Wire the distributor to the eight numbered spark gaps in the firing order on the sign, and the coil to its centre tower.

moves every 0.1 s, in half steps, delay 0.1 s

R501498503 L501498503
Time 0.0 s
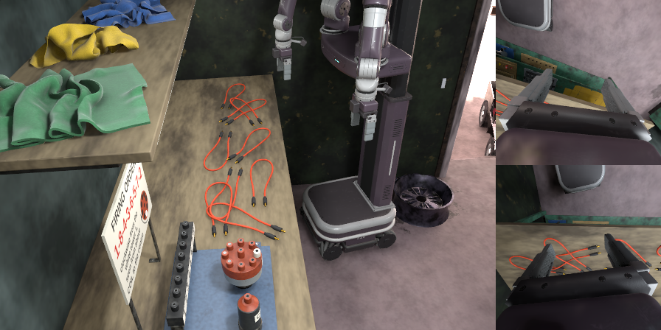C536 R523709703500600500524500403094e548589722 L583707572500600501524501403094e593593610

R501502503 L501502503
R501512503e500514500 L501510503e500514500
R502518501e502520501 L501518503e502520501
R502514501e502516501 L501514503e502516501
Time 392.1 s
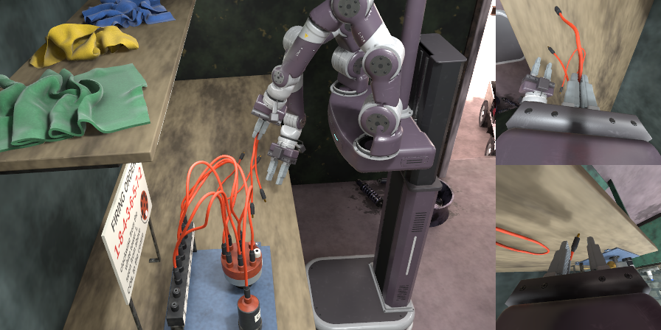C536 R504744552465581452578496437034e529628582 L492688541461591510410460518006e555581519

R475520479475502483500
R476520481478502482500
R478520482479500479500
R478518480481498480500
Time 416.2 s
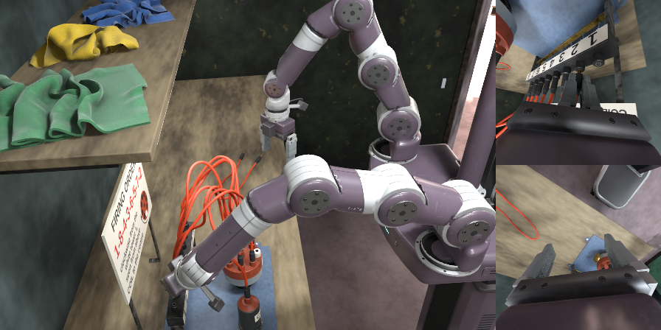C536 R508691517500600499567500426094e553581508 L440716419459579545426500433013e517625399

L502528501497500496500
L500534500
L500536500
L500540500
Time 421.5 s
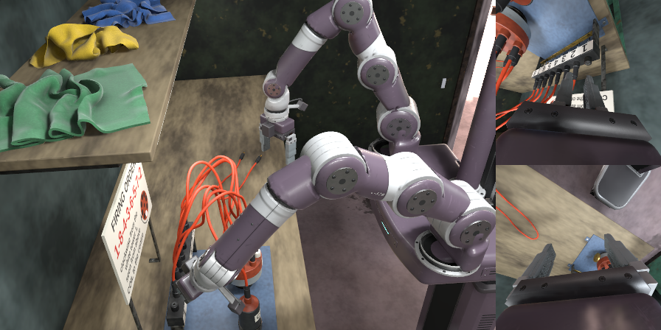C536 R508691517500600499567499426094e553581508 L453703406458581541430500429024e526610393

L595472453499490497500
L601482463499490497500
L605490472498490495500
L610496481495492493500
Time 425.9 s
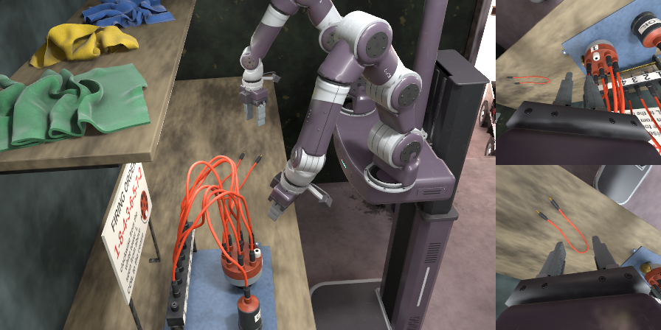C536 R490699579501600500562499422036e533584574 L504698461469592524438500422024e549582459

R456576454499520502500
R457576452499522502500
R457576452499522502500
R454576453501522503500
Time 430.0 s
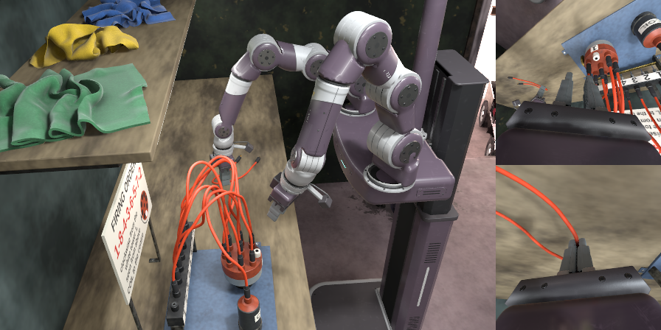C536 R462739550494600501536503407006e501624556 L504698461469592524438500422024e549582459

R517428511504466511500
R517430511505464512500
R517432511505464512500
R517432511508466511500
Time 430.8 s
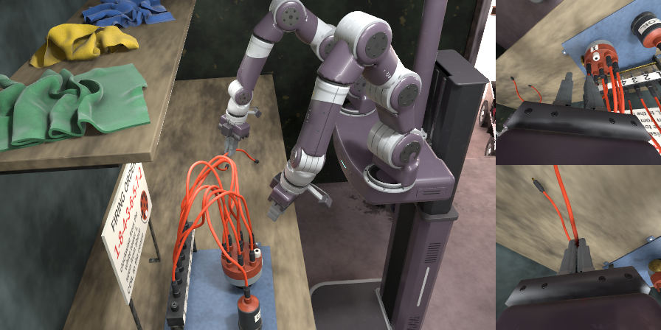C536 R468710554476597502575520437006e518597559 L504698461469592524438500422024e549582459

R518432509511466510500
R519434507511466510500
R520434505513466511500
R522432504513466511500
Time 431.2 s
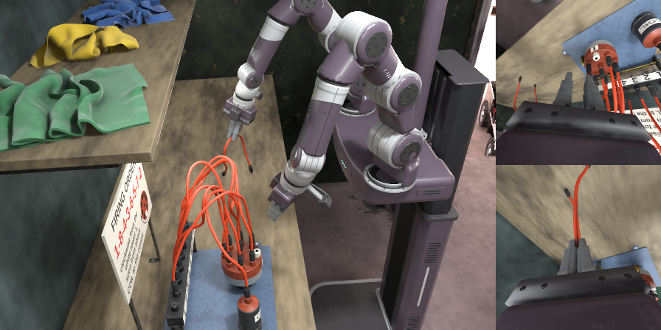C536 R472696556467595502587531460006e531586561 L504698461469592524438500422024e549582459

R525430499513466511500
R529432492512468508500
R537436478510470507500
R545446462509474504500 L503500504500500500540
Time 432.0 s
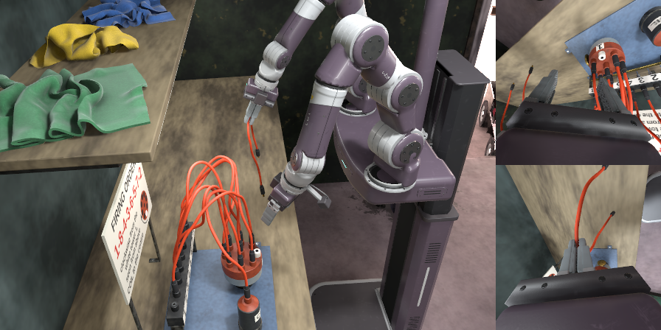C536 R486677544459591500591541497006e556575561 L504701466469591528436502423080e547583460

R506538492499500497500 L496542581514508507500
R503526499 L497542583512510508500
R504516502 L501542583510510507500
R504512502 L501542583509512509500
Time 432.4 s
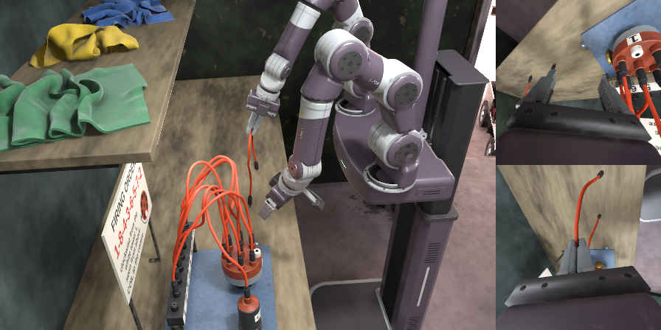C536 R487685542461592500592539497006e551577558 L503710482468587538431506428080e539591463

R502512501 L500544582506512510500
R502512501 L500544580505512509500
R502512501 L501544579503512508500
R502512501 L500540576500510509500
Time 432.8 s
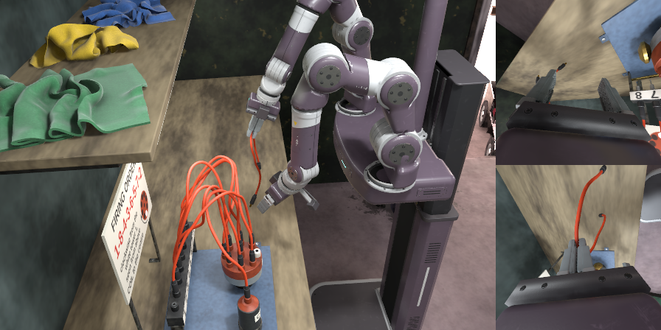C536 R487687542461592500592539497006e549578558 L502720499466583544425505434080e533602472

R503512499 L501532561498508508500
R503508499 L501522543499508506500
R503504499 L502510523
hold
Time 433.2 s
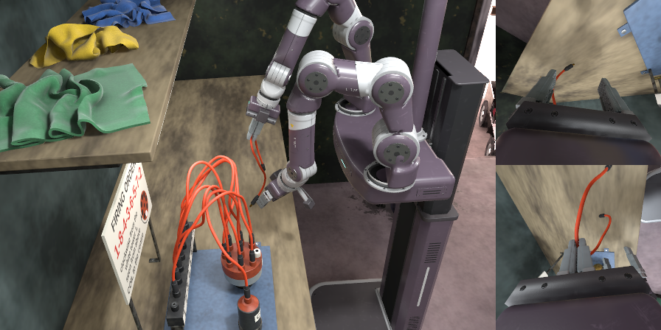C536 R487690542461592500592539497006e547580557 L502727510465582545421500438080e530610482

hold
hold
hold
hold
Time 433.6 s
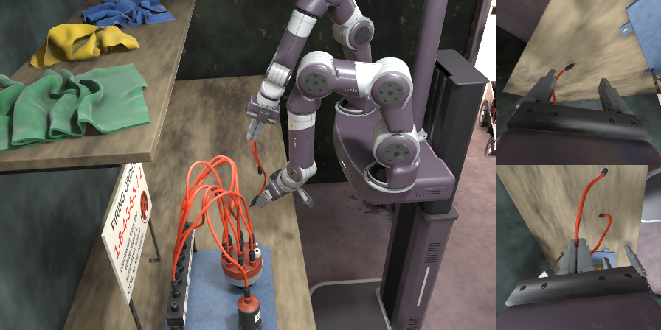C536 R487690542461592500592539497006e547580557 L502727511465582546421500439080e530610483

hold
hold
hold
hold
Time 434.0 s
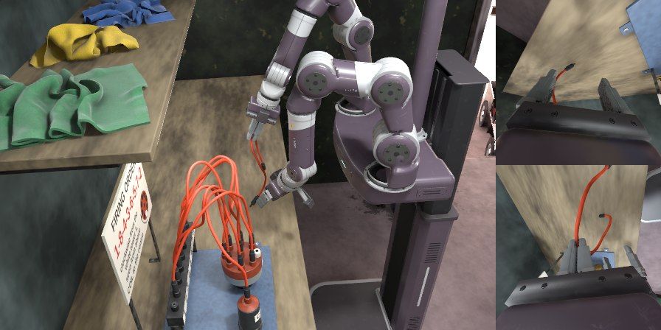C536 R487690542461592500592539497006e547580557 L502727511465582546421500439080e530610483

hold
hold
hold
hold
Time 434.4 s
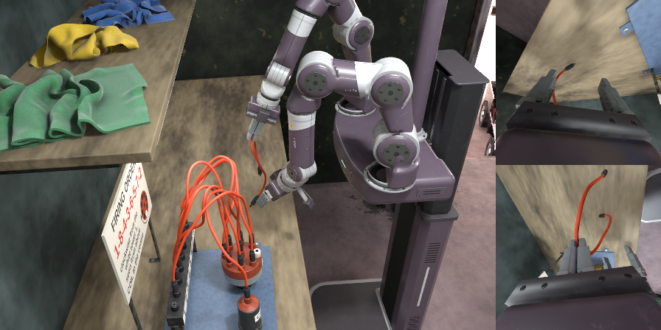C536 R487690542461592500592539497006e547580557 L502727511465582546421500439080e530610483

hold
hold
hold
hold
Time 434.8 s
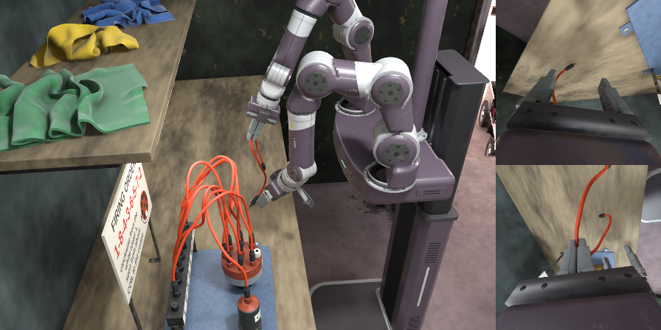C536 R487690542461592500592539497006e547580557 L502727511465582546421500439080e530610483

hold
hold
hold
hold
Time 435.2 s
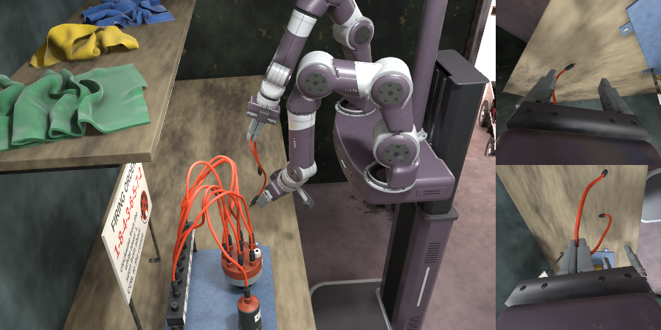C536 R487690542461592500592539497006e547580557 L502727511465582546421500439080e530610483

hold
hold
hold
hold
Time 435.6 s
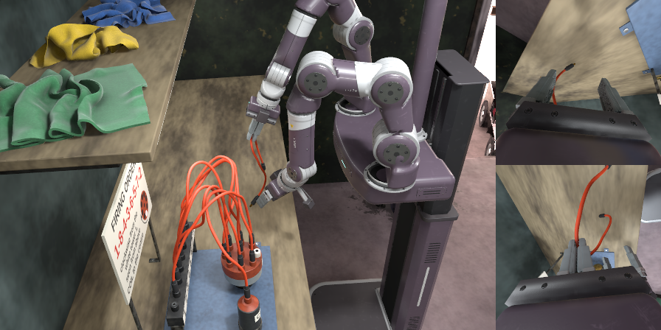C536 R487690542461592500592539497006e547580557 L502727511465582546421500439080e530610483

hold
hold
R502494501 L496510509499500502480
R504488502 L490522520
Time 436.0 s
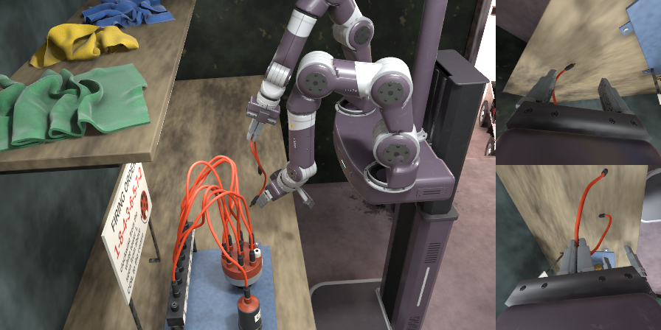C536 R487690542461592500592539497006e547580557 L502727511465582545421500438080e530610483

R504486502 L482536531
R502486501 L478546540498502499500
R500488500498500499500 L476552544
R503488499 L476550544500498500500
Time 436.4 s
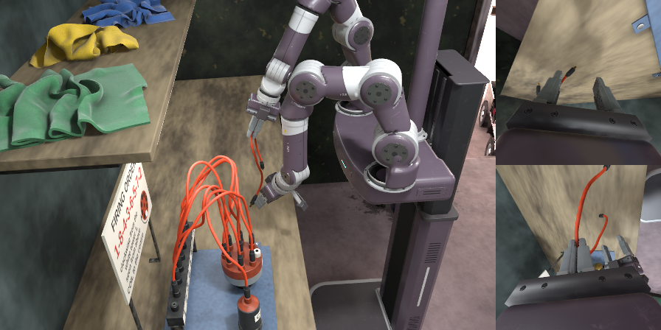C536 R487687542461592500592539497006e549579557 L497736518465582545421500439060e526618488

L481540535
R503496499 L488528525
L494512513
L498502504
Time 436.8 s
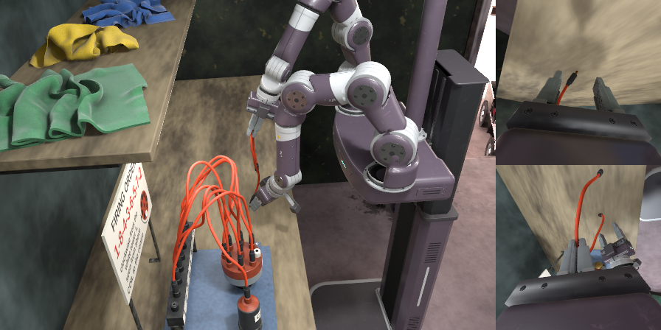C536 R487686542461592499592539497006e550578558 L493744525465582545421500438060e523627495

hold
hold
hold
hold
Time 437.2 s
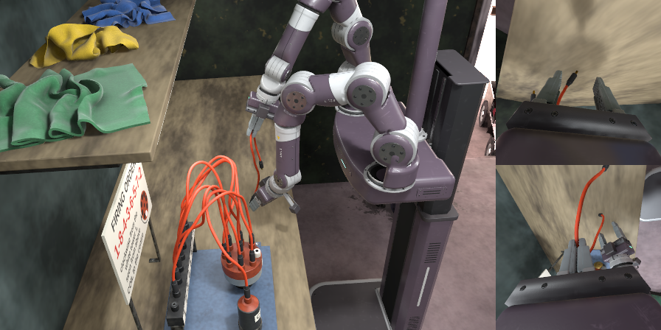C536 R487686542461592499592539497006e550578558 L493744525465582545421500438060e523628495

hold
hold
hold
hold
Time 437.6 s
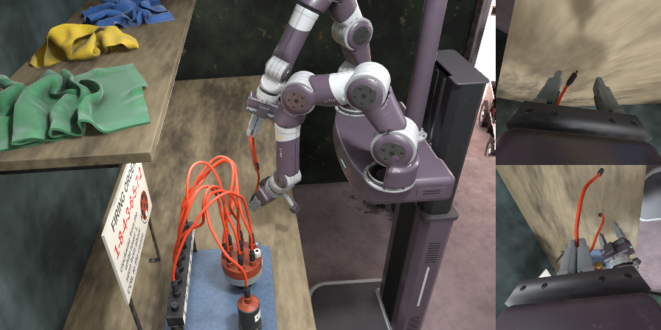C536 R487686542461592499592539497006e550578558 L493744525465582545421500438060e523628495

hold
hold
hold
hold
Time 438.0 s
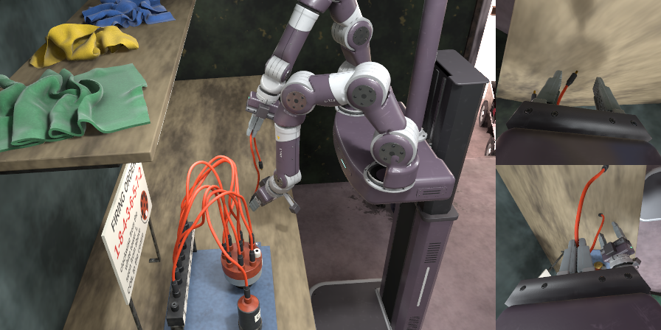C536 R487686542461592499592539497006e550578558 L493744525465582545421500438060e523628495

hold
hold
hold
hold
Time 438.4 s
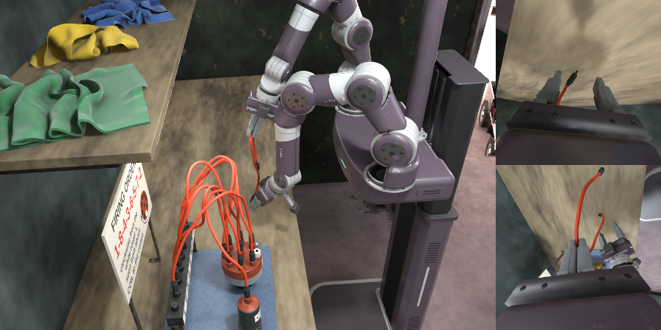C536 R487686542461592499592539497006e550578558 L493744525465582545421500438060e523628495

hold
hold
hold
hold
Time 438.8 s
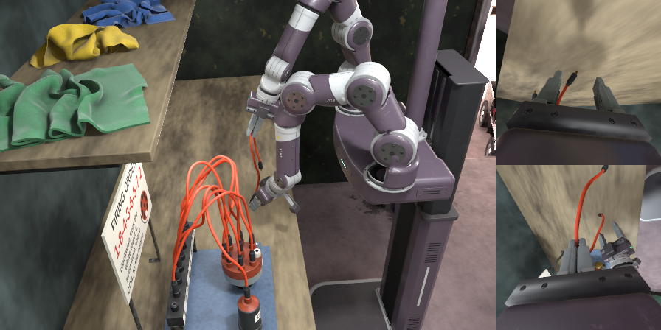C536 R487686542461592499592539497006e550578558 L493744525465582545421500438060e523628495

hold
hold
hold
hold
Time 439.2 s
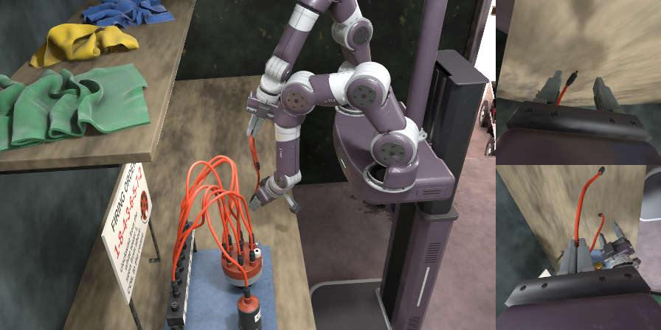C536 R487686542461592499592539497006e550578558 L493744525465582545421500438060e523628495

hold
hold
hold
hold
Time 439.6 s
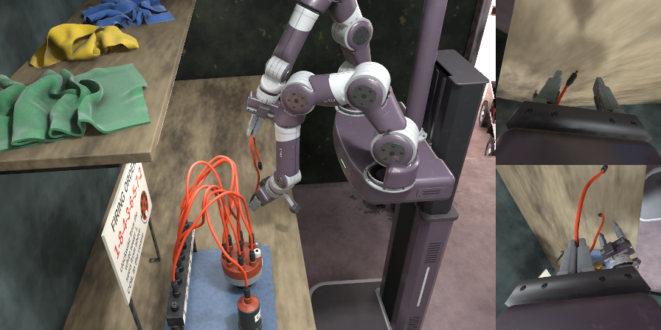C536 R487686542461592499592539497006e550578558 L493744525465582545421500438060e523628495

hold
hold
hold
hold
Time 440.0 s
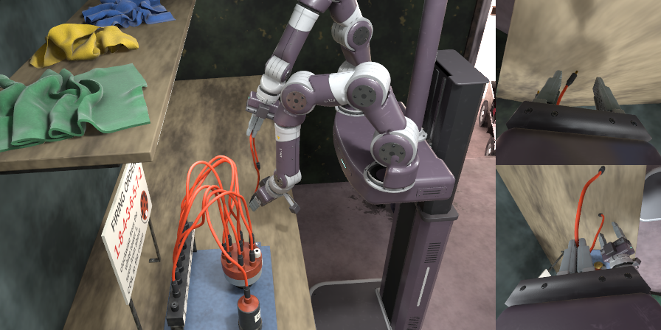C536 R487686542461592499592539497006e550578558 L493744525465582545421500438060e523628495

L499502506500500504474
L495506511497500510500
L492508516495500515500e518520518
L491510522493502519500
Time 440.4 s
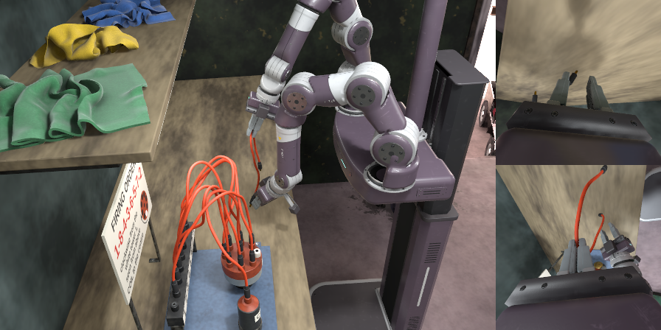C536 R487686542461592499592539497006e550578558 L492745526461581543421495438034e523629496

L489514526492502521500
L488516525492500521500
L487514527491500522500
L488514525489500522500
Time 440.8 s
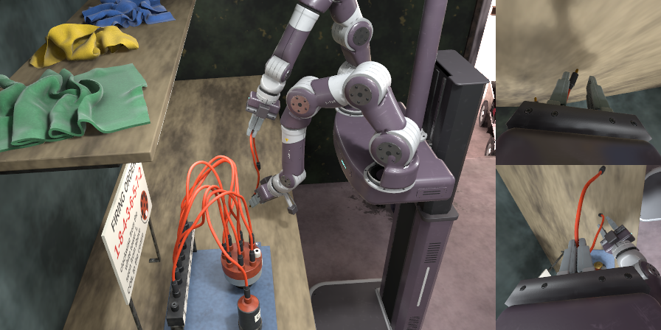C536 R487686542461592499592539497006e550578558 L489749532450577539423480440034e527635502

L488514525488500519500
L490512524489500517500
L493510519491500513500
L496506512493498510500
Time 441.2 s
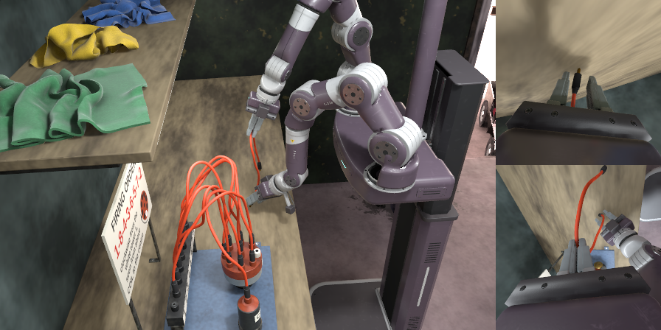C536 R487686542461592499592539497006e550578558 L486752537440572533426465442034e530641510

R503498499 L499502506
L502498501499500502500
hold
hold
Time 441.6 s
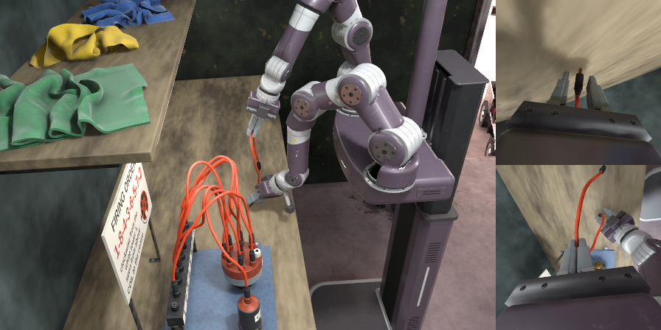C536 R487686542461592499592539497006e550578558 L486753538437571531428461443034e531643513

L501498498500500500466
hold
hold
hold
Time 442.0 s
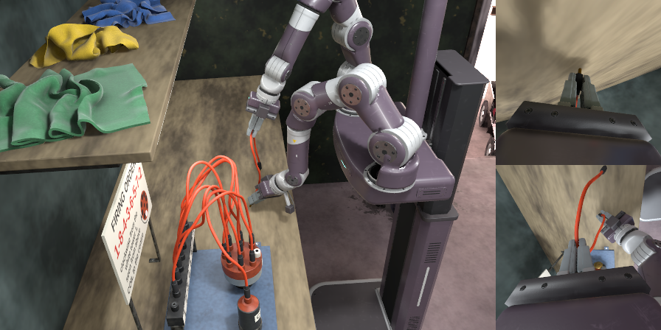C536 R487686542461592499592539497006e550578558 L485753538437571531428461443014e531643513

hold
hold
hold
hold
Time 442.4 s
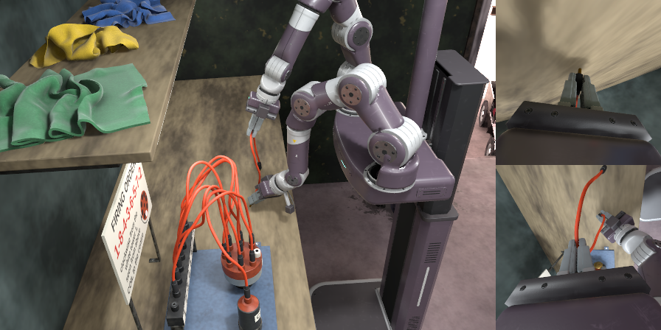C536 R487686542461592499592539497006e550578558 L485753538437571531428461443014e531643513

hold
hold
hold
hold
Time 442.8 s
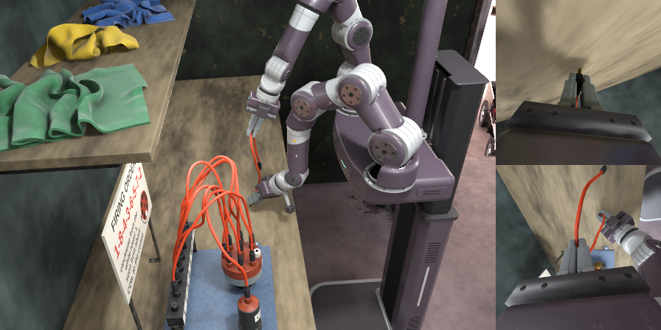C536 R487686542461592499592539497006e550578558 L485753538437571531428461443014e531643513

hold
hold
R503510499 L497484492
R503524499 L493466483504502497500
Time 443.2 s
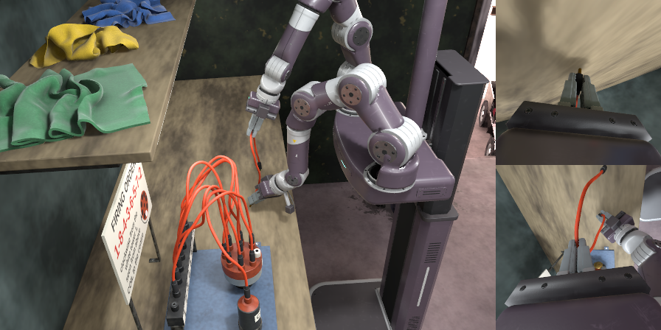C536 R487686542461592499592539497006e550578558 L485752538437571531428461443014e531643513

R501532498 L486442471504504496500
R501536498502500501500 L481424462503506495500
R503530499 L479412456501508494500
R504522500 L478408454498508495500
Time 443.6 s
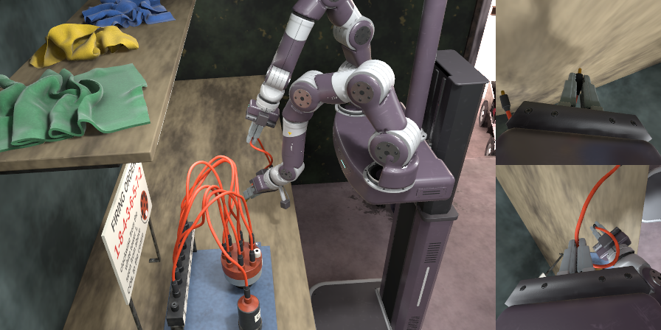C536 R487694542461592499592539497006e545581556 L482739531441573535424465445014e529632505

R504518500 L476406453493510496500
R503518499500500500534 L476406457489510499500
R502510501 L475404465485512499500
R505502503 L472400475479512501500
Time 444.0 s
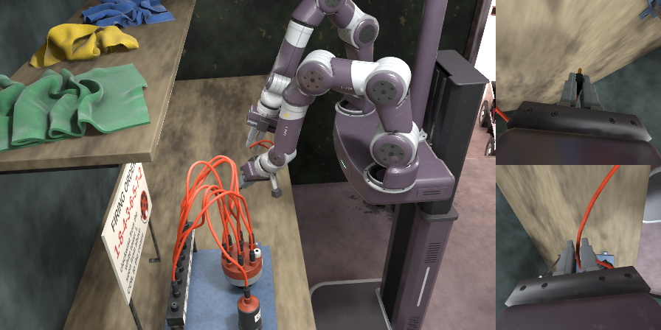C536 R487698542461592499592539497030e544585556 L477720522445576535420464452014e532614493

R517494511 L473398491476512504500
R533492523 L477400511476512504500
R550504543496502498500 L481408539479512501500
R554522558491506496500 L484418559485510499500
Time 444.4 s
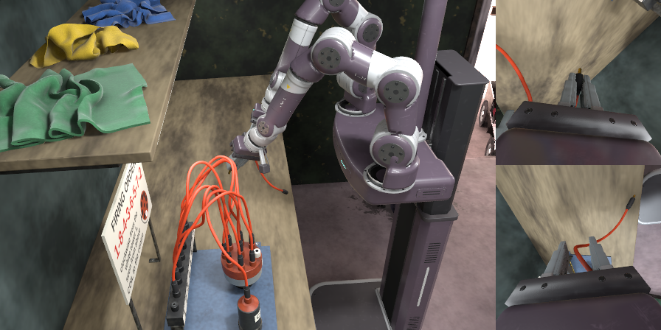C536 R492698545461592499592539497040e547585558 L471700521447580528417456467014e540599489

R540540564486510493500 L485430566493508496500
R524552561481512488500 L489444564498508495500
R515558556476516486500 L491458554502506492500
R509556554471518486500 L494466544504506491500
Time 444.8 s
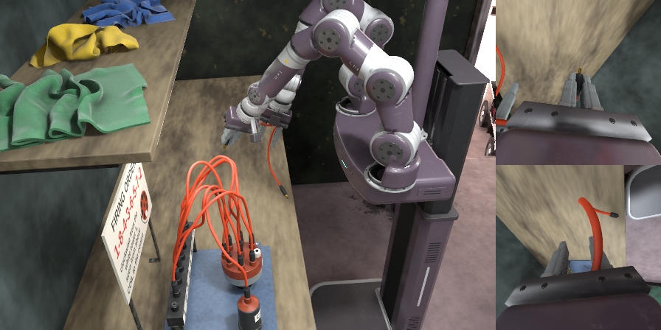C536 R499707558467594490594531485040e551589565 L468686535450583526414457474014e541591494

R507550548470518488500 L499476529
R507544544470520489500
R508540542470520492500 L504494502
R507536539470520494540
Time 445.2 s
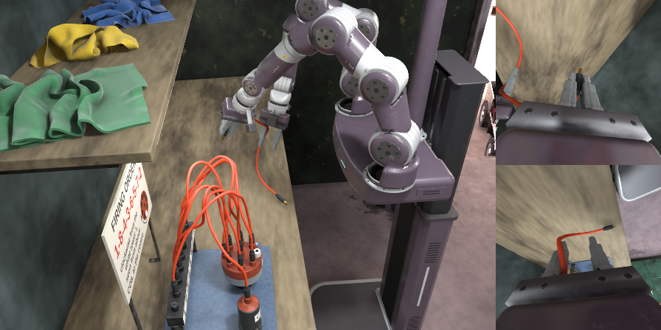C536 R501718569473592472593517466040e538597577 L467682539454584529412460475014e541590495

R505532536470522497500
R502528532472522497500
R503520526477518497500
R502510519481514497500
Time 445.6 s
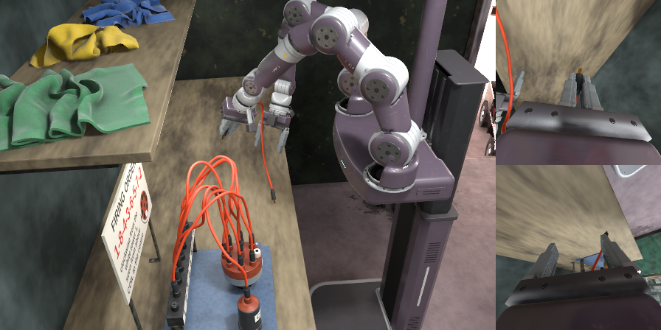C536 R501725576471585456587504450080e531606592 L467682540454584529412460475014e541590495

R502502510489508499500
hold
hold
R501498498
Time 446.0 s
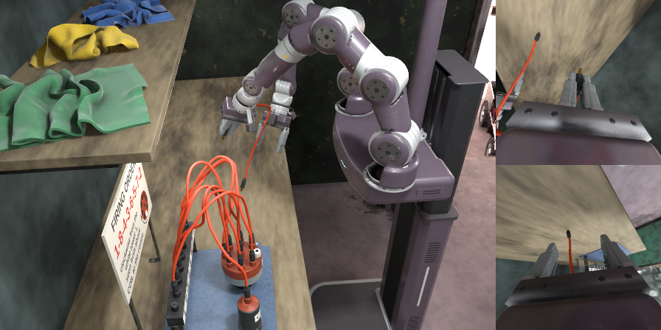C536 R501725578469582452584500446080e530610599 L467682540454584528412460475014e541590495

hold
hold
hold
hold
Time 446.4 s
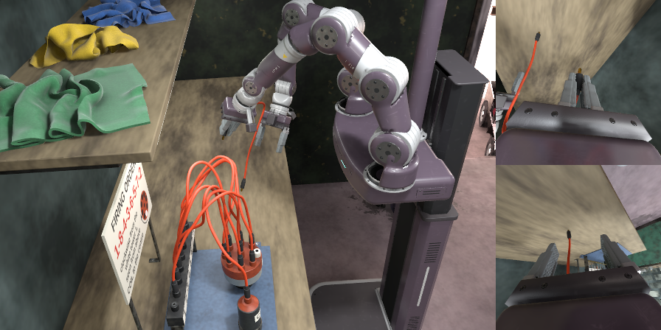C536 R501726578469582452584500446080e530610599 L467682540454584528412460475014e541590495

R502498496 L504498497
hold
R502496496 L502498496
hold
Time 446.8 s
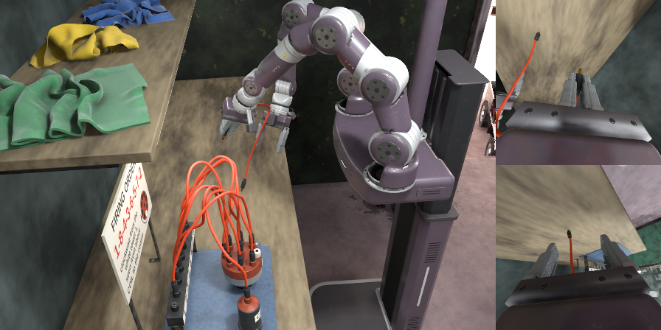C536 R501725578469582452584500446080e530610598 L467682539454584529412460475014e541590495

hold
hold
hold
hold
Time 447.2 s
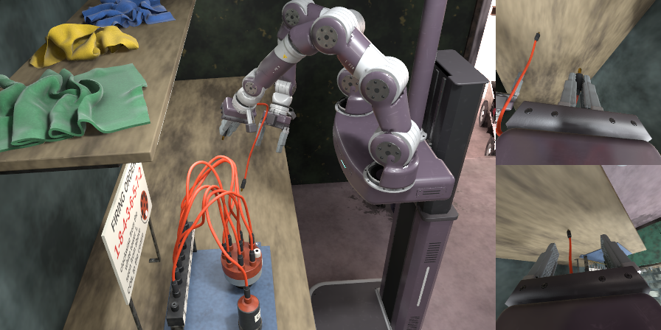C536 R501725578469582452584500446080e530610598 L467682539454584528412460475014e541590495

hold
hold
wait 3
R496504496500496504480
R486510493498488508500
